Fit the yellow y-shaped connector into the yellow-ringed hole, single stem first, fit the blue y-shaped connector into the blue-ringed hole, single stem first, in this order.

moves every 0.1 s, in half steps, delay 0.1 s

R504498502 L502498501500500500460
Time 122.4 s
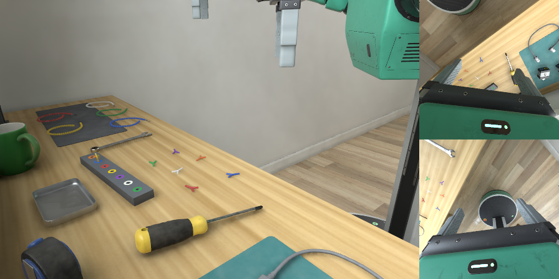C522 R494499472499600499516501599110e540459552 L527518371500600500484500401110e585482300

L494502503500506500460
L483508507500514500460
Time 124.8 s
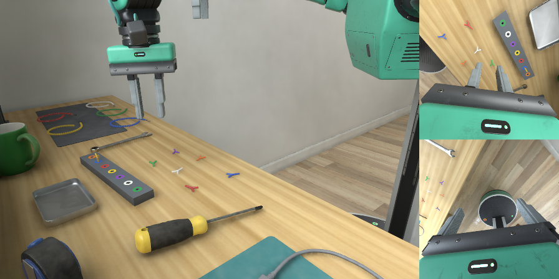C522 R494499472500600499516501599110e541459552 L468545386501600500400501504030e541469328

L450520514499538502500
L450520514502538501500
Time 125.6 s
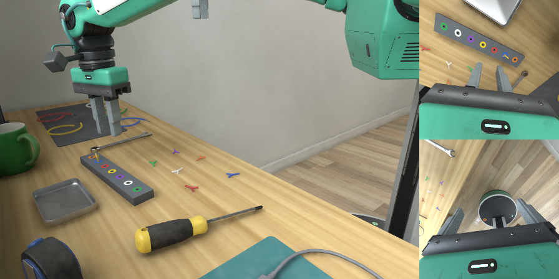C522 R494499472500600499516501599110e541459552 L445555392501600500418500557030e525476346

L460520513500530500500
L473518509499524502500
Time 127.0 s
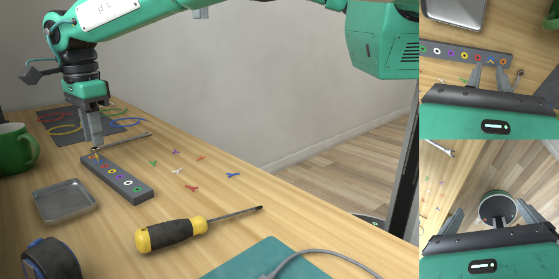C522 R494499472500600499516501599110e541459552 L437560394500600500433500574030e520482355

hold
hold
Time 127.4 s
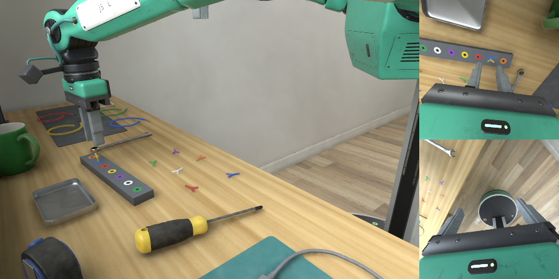C522 R494499472500600499516501599110e541459552 L437560395500600500433500574029e520482355

L501514503499500502497
L500522504e492510516
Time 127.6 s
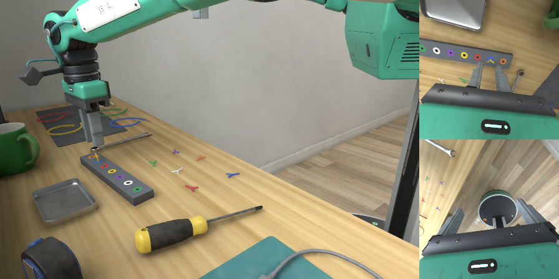C522 R494499472500600499516501599110e541459552 L437561395500600500433500574024e520482355

L500526504
L500524504500498500500
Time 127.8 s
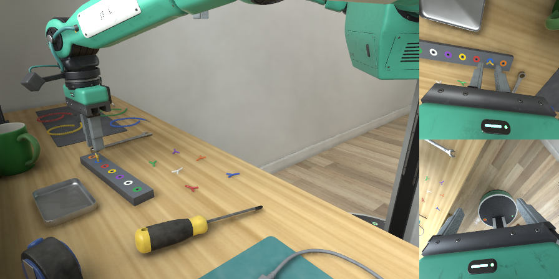C522 R494499472500600499516501599110e541459552 L437564395500600500433500574024e519483356

L504520502
L504512502
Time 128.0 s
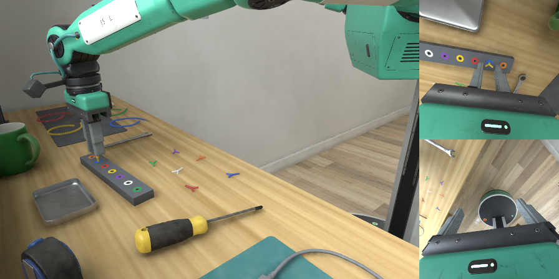C522 R494499472500600499516501599110e541459552 L436566395500600500432500574024e519484357

L502508501
hold
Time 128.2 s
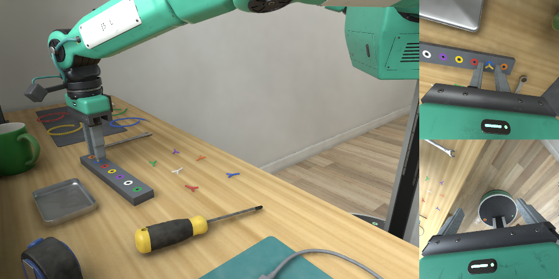C522 R494499472500600499516501599110e541459552 L437568395500600500432500574024e519485357

hold
hold
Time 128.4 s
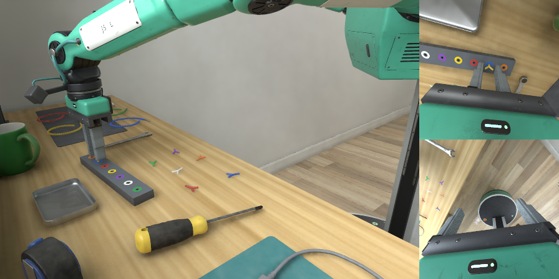C522 R494499472500600499516501599110e541459552 L436569395500600500432500574024e519486357

L504496500500500500497
hold
hold
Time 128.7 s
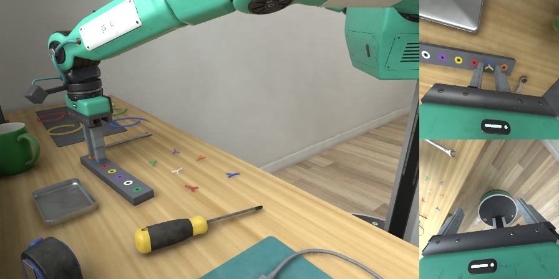C522 R494499472500600499516501599110e541459552 L437568395500600500432500574024e519486357

hold
hold
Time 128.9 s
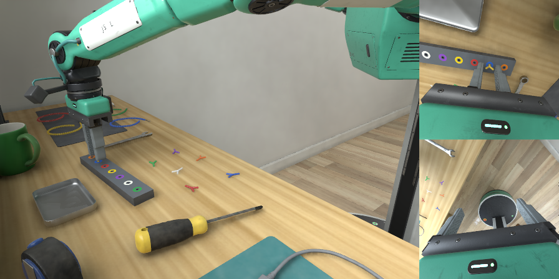C522 R494499472500600499516501599110e541459552 L437568395500600500432500574024e519486357

L501498503499500502497
hold
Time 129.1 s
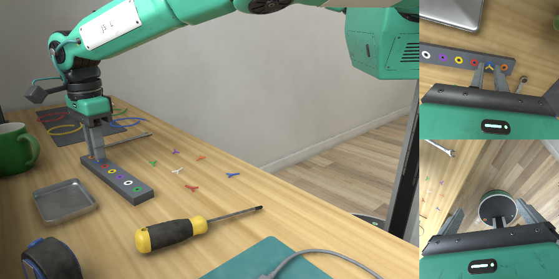C522 R494499472500600499516501599110e541459552 L437568395500600500432500574021e519486357

L504498502500500500497
hold
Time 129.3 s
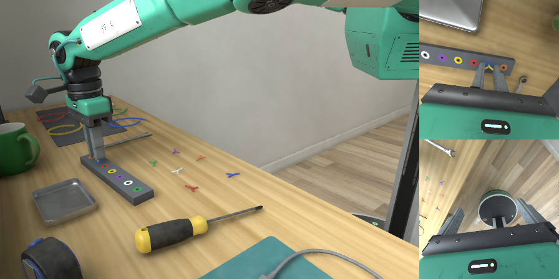C522 R494499472500600499516501599110e541459552 L436568395499600500432500574017e519486357

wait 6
L502498501
hold
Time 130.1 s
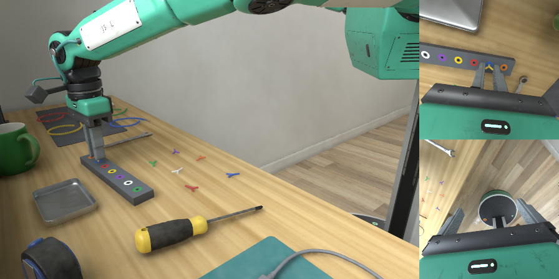C522 R494499472500600499516501599110e541459552 L437568395500600500432500574017e519486357

hold
L502488501500500500497
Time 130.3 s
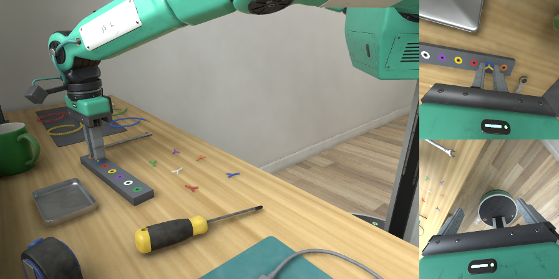C522 R494499472500600499516501599110e541459552 L436568395500600500432500574017e519486357

L505478498
L518472487
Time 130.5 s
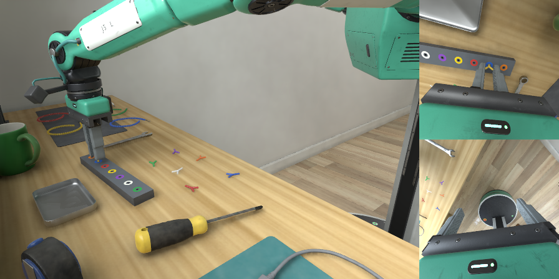C522 R494499472500600499516501599110e541459552 L436568395500600500432500574017e519486357

L531476471
L542484459501500503500e529482448
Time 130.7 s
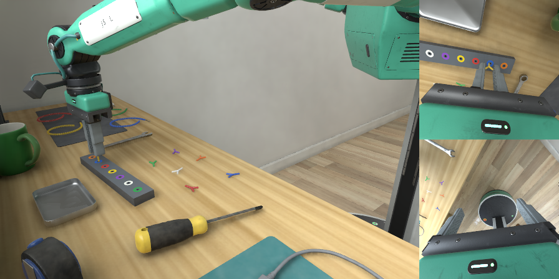C522 R494500472500600499516501599110e541459552 L438566394500600500432500574017e520484355

L547494452e533484445
L540500462
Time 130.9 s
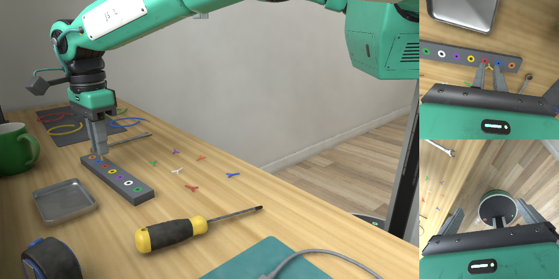C522 R494499472500600499516501599110e541459552 L442564389499600500432499574017e523482348

L525506477
L514504489
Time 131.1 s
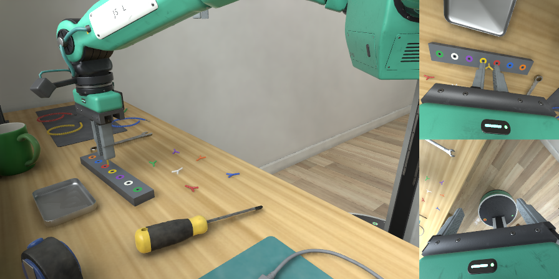C522 R494499472500600499516501599110e541459552 L446564385498600500432499574017e527481343

L509502496
hold
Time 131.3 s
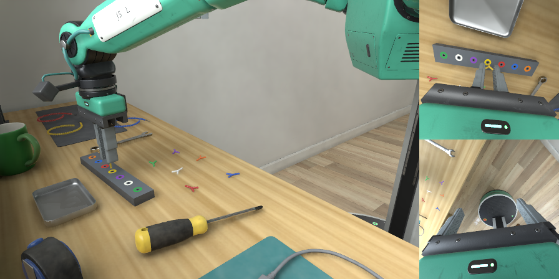C522 R494499472500600499516501599110e541459553 L447565383499600500432499574017e528481341

hold
hold
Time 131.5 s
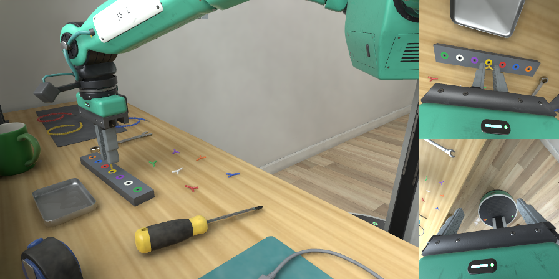C522 R494499472500600499516501599110e541459553 L448565383499600500432499574017e528481341

hold
L502500501
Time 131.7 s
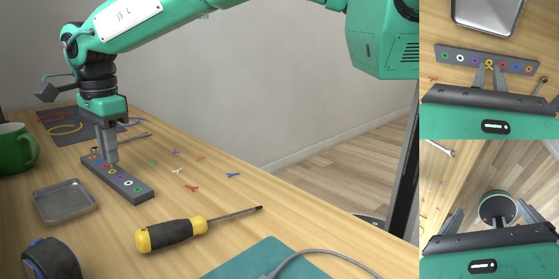C522 R494499472500600499516501599110e541459552 L448565383499600500432499574017e528481341

L502504501
L502506501
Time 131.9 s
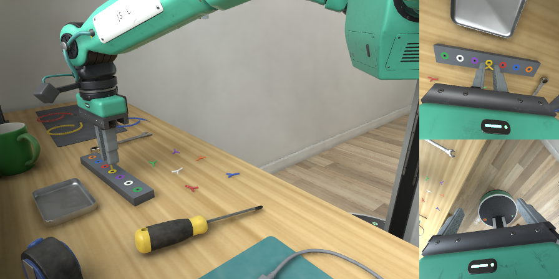C522 R494499472500600499516501599110e541459552 L448565383499600500432499574017e528481341

hold
L504502502
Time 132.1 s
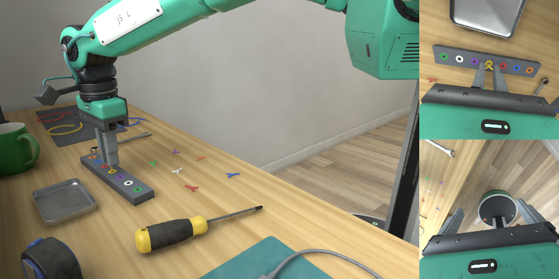C522 R494499472500600499516501599110e541459552 L448566383499600500432499574017e528482341

L504502502
hold
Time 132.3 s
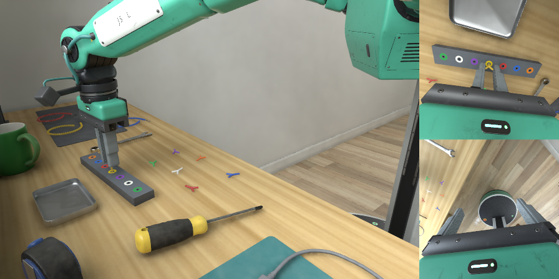C522 R494499472500600499516501599110e541459552 L448567383499600500432499574017e528482341

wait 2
L502500501
L502504501
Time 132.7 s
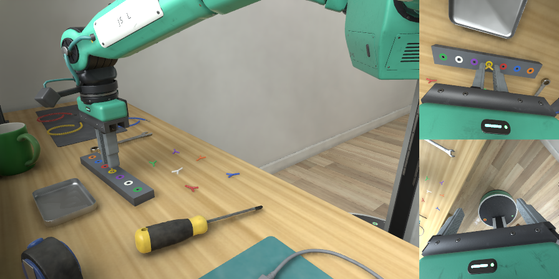C522 R494499472500600499516501599110e541459552 L448567383499600500432499574017e528482341

L502504501
L502502501
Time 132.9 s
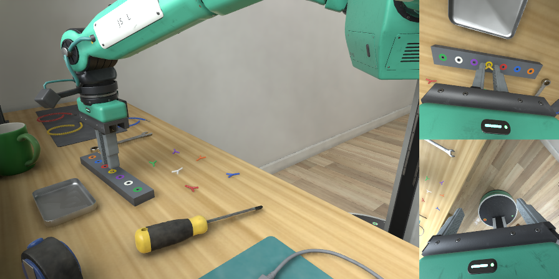C522 R494499472500600499516501599110e541459552 L448568383499600500432499574017e528482341

L504500502
hold
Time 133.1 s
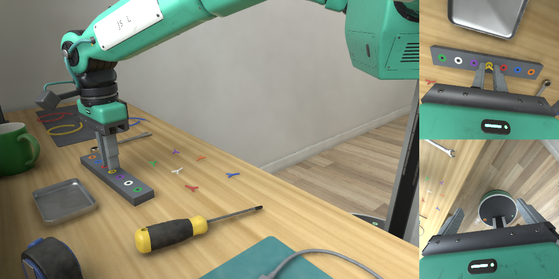C522 R494499472500600499516501599110e541459552 L448568383499600500432499574017e528483341

hold
L502498501
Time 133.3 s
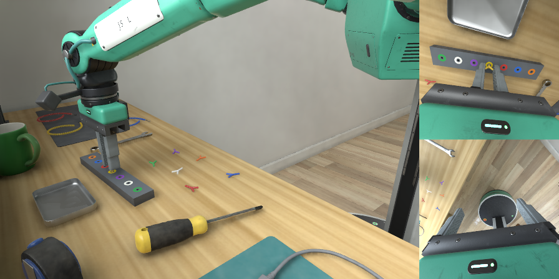C522 R494499472500600499516501599110e541459552 L448568383499600500432499574017e528483341

L502498501500500500507
hold
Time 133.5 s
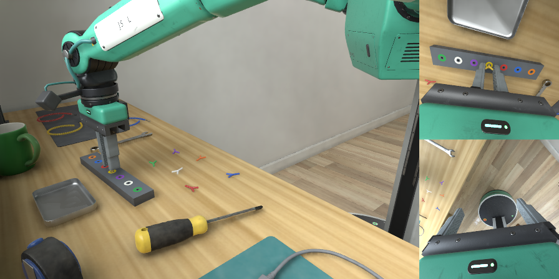C522 R494499472500600499516501599110e541459552 L448568383499600500432499574017e528483341

hold
hold
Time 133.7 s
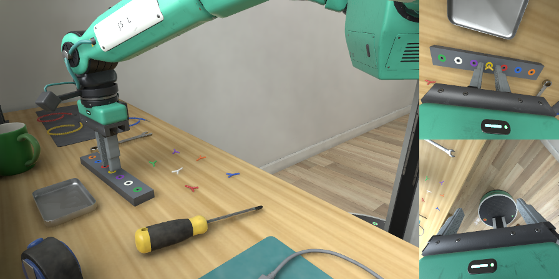C522 R494499472500600499516501599110e541459552 L448568383499600500432499574024e528483341

hold
hold
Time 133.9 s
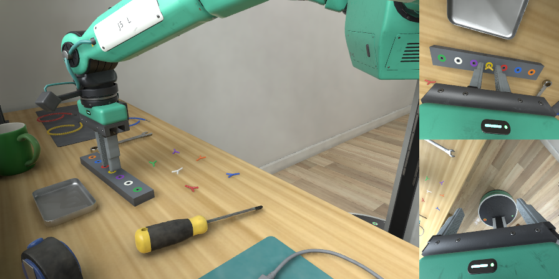C522 R494499472500600499516501599110e541459552 L448569383499600500432499574024e528483341

L502484501
L508470502501502498506
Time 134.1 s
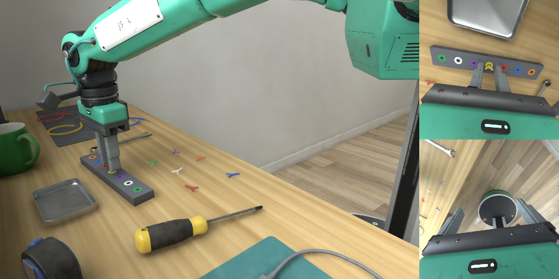C522 R494499472500600499516501599110e541459552 L448568383499600500432499574024e528483341

L534460500505510496500
L566462498509518491500e528482463
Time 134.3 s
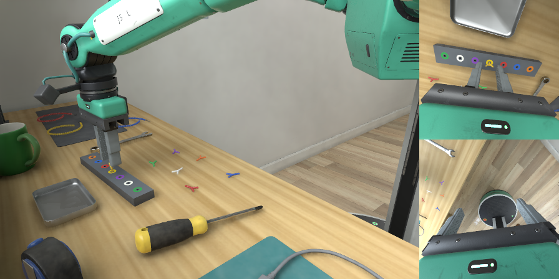C522 R494499472500600499516501599110e541459552 L449565383500600501433499575030e528482340

L595474500511524488500
L611488499511526483500
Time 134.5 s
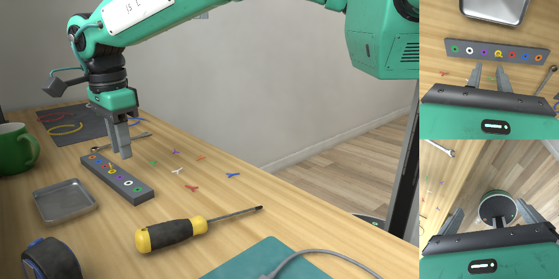C522 R494499472500600499516501599110e541459552 L456561382503600505439498579030e532480336

L620498499510528480500
L620502499510530480500e543506457
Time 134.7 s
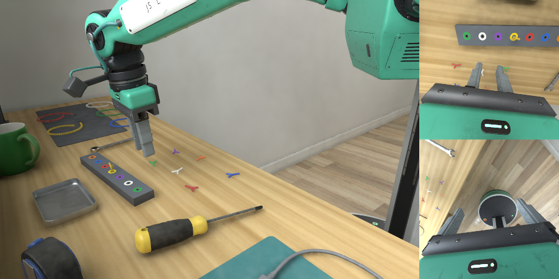C522 R494499472500600499516501599110e541459552 L469560382510599508447499585030e537479329

L620506499508530480500e544506459
L622508500508528480500e542510463
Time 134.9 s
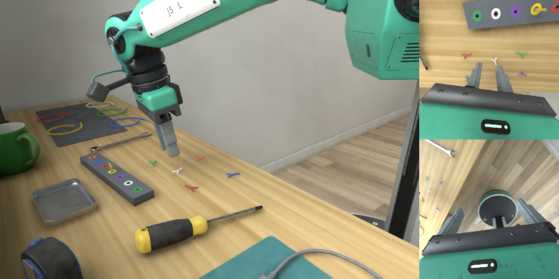C522 R494500472500600499516501599110e541459553 L481561382517598509457499590030e543480324

L619514501507528479500e536510469
L611522499506528480500e527514478
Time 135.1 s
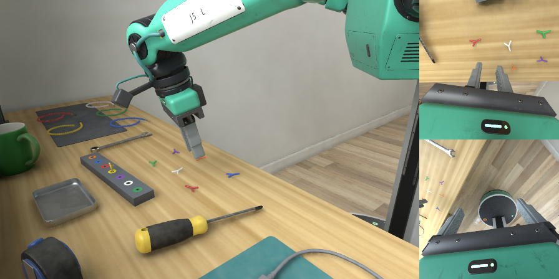C522 R494499472500600499516501599110e541459553 L493562381525596510466499594030e548481319

L579530500504522484500
L542534501502514488500
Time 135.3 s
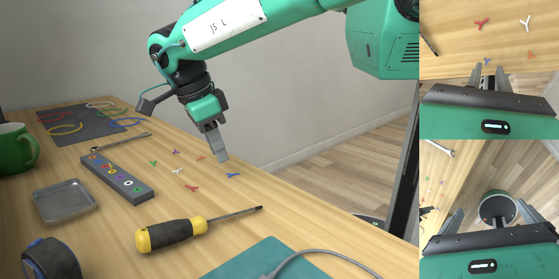C522 R494499472500600499516501599110e541459552 L504565381532594509476499597030e551482316

L520526501501508494500
L511514501500506496500
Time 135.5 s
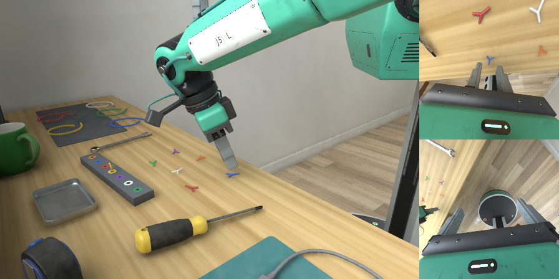C522 R494499472500600499516501599110e541459552 L507569381536593508480500598030e551484316

L506504501
R504498502 L504500502500500500500
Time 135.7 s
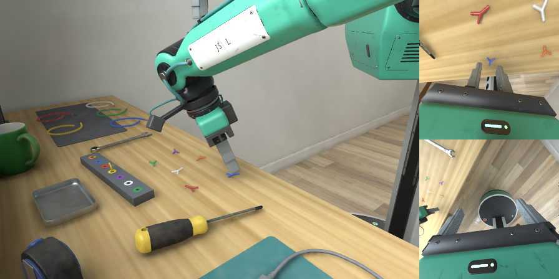C522 R494499472500600499516501599110e540459552 L508570381537593507482500598030e551484317

L502498501
hold
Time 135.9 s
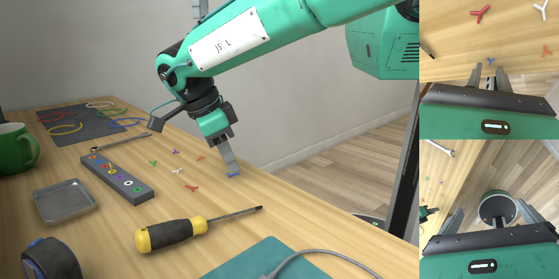C522 R494499472500600499516501599110e541459552 L508570381537593507481500598030e551485317

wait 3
L501498503
hold
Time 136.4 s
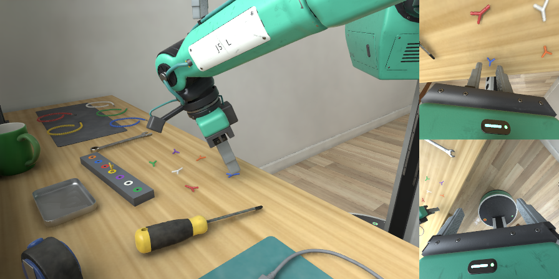C522 R494500472500600499516501599110e540459552 L508570381537593507481500598030e551485317

hold
hold
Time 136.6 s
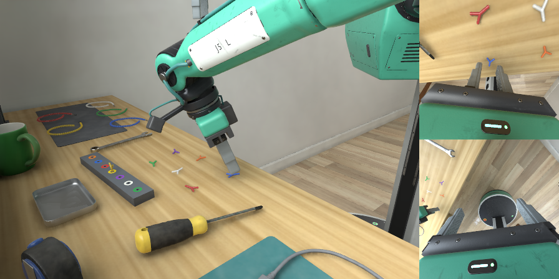C522 R494499472500600499516501599110e541459552 L508570381537593507481500598030e551485317

L500504500500498500500
L499510502500494500500
L499516502
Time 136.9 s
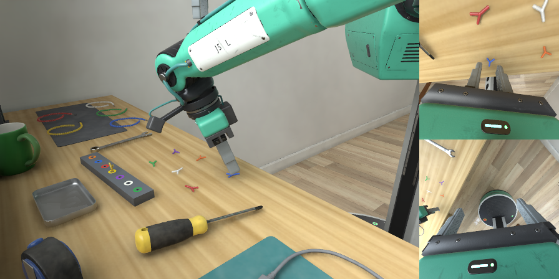C522 R494499472500600499516501599110e540459552 L507571381537593508481500598030e551485317

L501516503
L502512501500498500500
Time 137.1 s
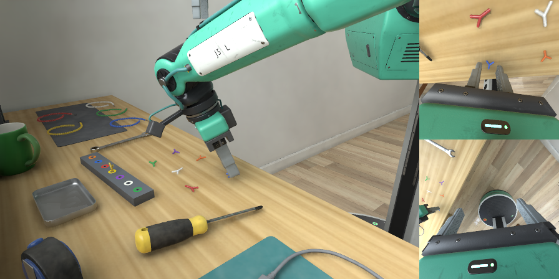C522 R494500472500600499516501599110e540459552 L507573381537593508478500598030e550486317

L502506501
hold
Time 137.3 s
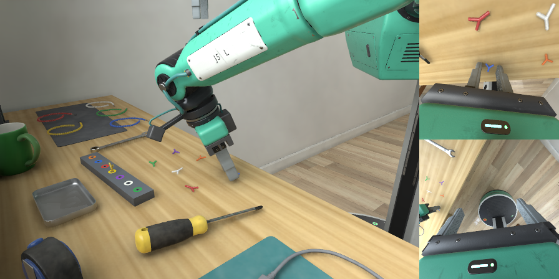C522 R494500472500600499516501599110e541459552 L507574381537593509478500598030e550486317

hold
hold
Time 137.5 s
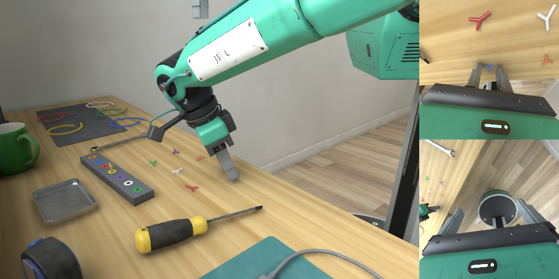C522 R494499472500600499516501599110e541459552 L507574381537593509478499597030e550486317

L502502501499500502497
L502500501499500502496
hold
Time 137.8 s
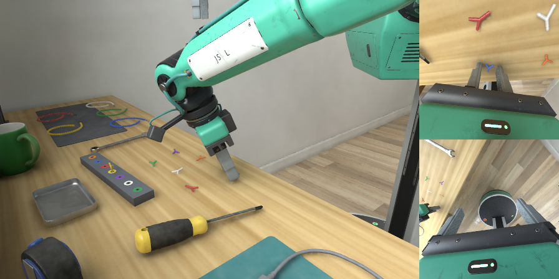C522 R494500472500600499516501599110e540459552 L507574381536593509478499597030e550486317

hold
hold
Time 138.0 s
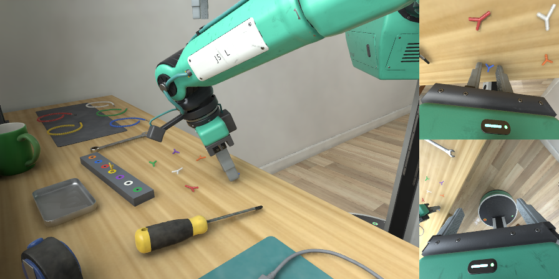C522 R494500472500600499516501599110e540459552 L507574381536593509478499597030e550486317

L502500501500500500497
hold
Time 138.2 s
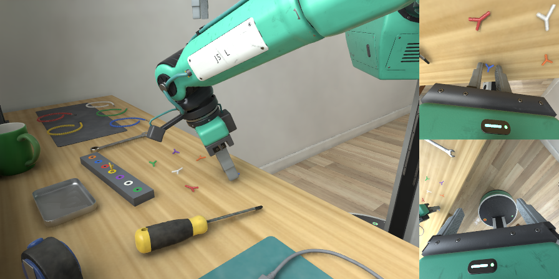C522 R494500472500600499516501599110e540459552 L507574381536593509478499597023e550486317

L502500501500500500497
hold
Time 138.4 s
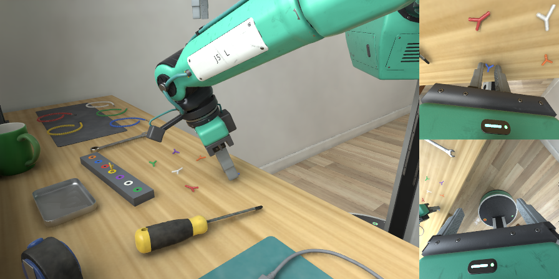C522 R494499472500600499516501599110e540459552 L507574381537593509478499597021e550486317

L502500501500500500497
hold
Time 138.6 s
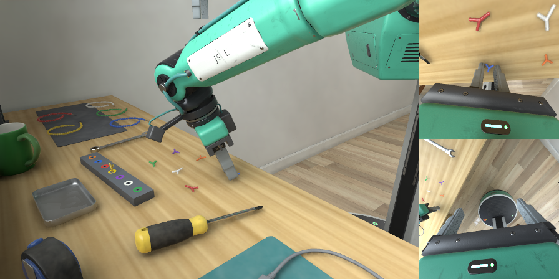C522 R494499472500600499516501599110e540459552 L507574381537593509478499597018e550486317

L502500501499500502497
hold
